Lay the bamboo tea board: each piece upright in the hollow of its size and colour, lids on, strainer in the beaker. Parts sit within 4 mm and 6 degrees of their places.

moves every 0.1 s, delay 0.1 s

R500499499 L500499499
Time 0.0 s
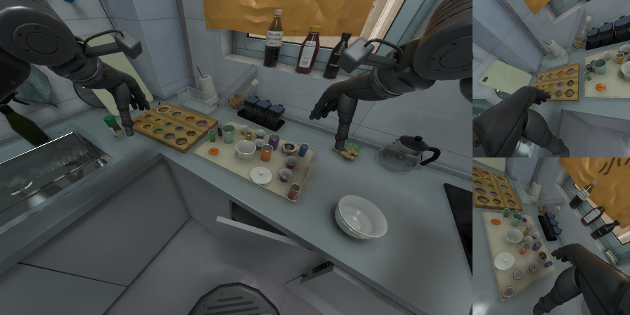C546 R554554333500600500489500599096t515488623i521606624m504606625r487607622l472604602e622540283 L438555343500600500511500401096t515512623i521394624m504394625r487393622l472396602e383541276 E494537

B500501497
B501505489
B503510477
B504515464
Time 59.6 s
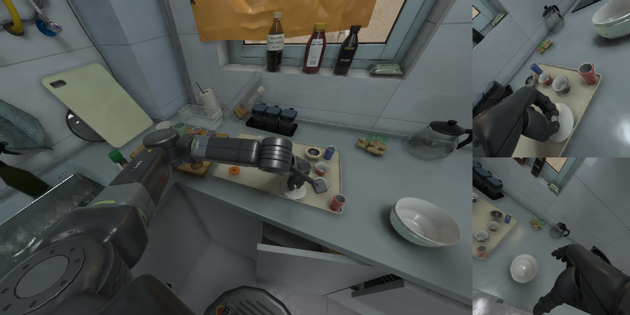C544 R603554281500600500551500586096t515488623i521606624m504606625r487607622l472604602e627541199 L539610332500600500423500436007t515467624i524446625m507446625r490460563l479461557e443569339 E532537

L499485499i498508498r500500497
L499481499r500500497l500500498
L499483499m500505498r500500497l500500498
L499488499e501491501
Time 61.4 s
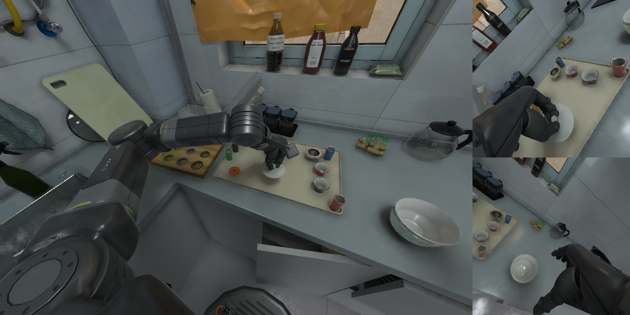C544 R603554281500600500551500586096t515488623i521606624m504606625r487607622l472604602e628541199 L518594346500600500431500428006t515468624i524447626m506447625r490458556l478459551e420560335 E532537

L453493531500491500500
L453493531500490500500
L453495530500490500500
L453495530500490500500
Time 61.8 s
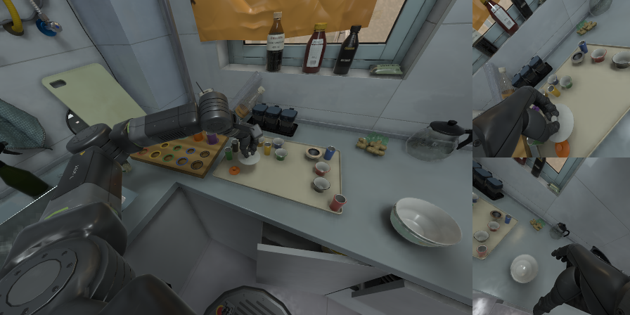C544 R603554281500600500551500586096t515488623i521606624m504606625r487607622l472604602e628541199 L498592359501600500441501419006t515468624i524447626m506447625r490458556l478459551e404557326 E532537

L454495530500490500500
L454495530500489500500
L453494531501489500500
L453494530501490500500
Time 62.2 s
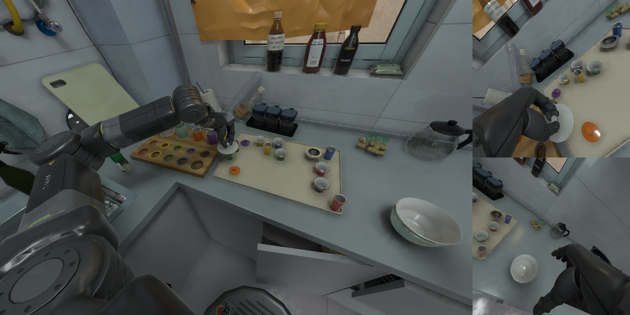C544 R603554281500600500551500586096t515488623i521606624m504606625r487607622l472604602e628541199 L479590371501600500454501411006t515468624i524447626m506447625r490458556l478459551e394556318 E532537

L453494530500490500500
L454495530500489499500
L453495530500489500500
L454495530501489500500
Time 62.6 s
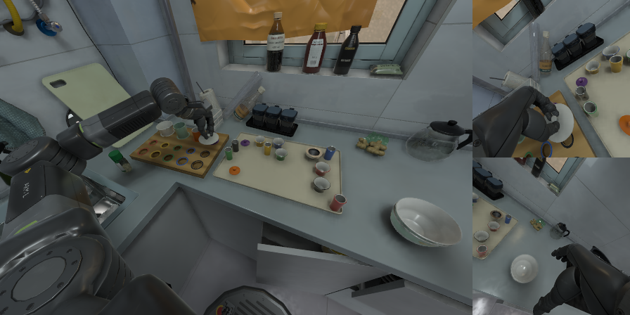C544 R603554281500600500551500586096t515488623i521606624m504606625r487607622l472604602e628541199 L460588384502600500468501405006t515468624i524447626m506447625r490458556l478459551e389554313 E532537

L454494530501489500500
L455495529501490500500
L453494530500490500500
L454495530500490500500
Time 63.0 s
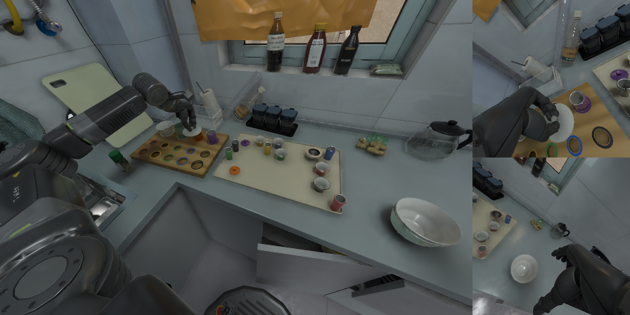C544 R603554281500600500551500586096t515488623i521606624m504606625r487607622l472604602e628541199 L440587397502600501482501402006t515468624i524447626m506447625r490458556l478459551e388554311 E532537

L454495530501490500500
L454497530501491500500e505497507
L454497530501491500500t500489497m500504498r500499500
L455498530501492500500
